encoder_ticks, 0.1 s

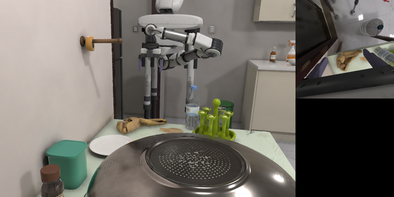R joints -60 104 52 139 52 101 92, 476 -64 280, 0 -1 -100, 0 100 -1, 110. Torso joints 620. Camera 1884 212 515, -94 -19 -28, -20 98 1
1361,3233,2645,3631,2637,3198,3100,110,620

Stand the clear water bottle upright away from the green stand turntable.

1251,3230,2676,3601,2670,3205,3247,110,620
